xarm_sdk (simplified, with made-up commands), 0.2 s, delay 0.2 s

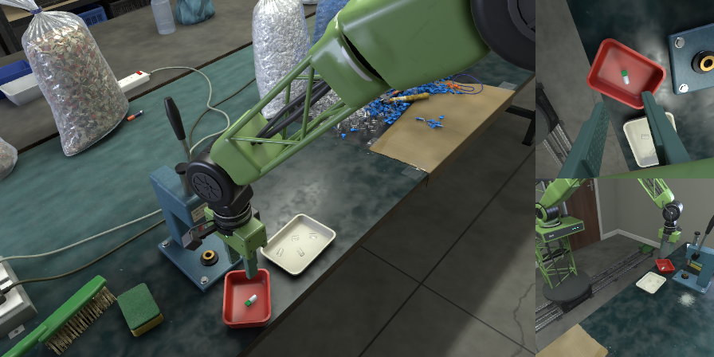R 943 288 125, 0 2 -100, 100 0 0, 40. Base. Camera 524 545 753, 59 -48 -65, -69 -71 -10
arm.set_servo_cartesian([943.1, 288.2, 124.8, 180.0, -0.9, 90.0])
arm.set_gripper_position(328)
base.move(0.0, 0.0, 0.0)

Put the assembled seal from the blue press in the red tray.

finish()
